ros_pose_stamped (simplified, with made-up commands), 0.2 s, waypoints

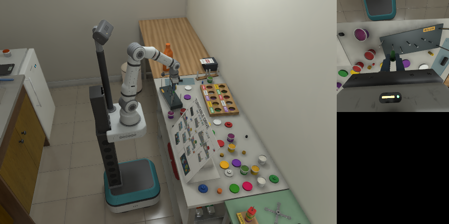R 441 147 180, 1 0 -100, 0 100 0, 14. Base. Camera -28 -1481 1462, 19 72 -67, 97 -24 1
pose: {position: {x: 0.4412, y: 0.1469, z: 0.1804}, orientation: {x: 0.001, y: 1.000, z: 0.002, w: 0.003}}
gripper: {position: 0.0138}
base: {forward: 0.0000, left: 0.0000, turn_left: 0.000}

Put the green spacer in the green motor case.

pose: {position: {x: 0.4421, y: 0.1465, z: 0.1255}, orientation: {x: 0.000, y: 1.000, z: 0.000, w: 0.000}}
gripper: {position: 0.0098}
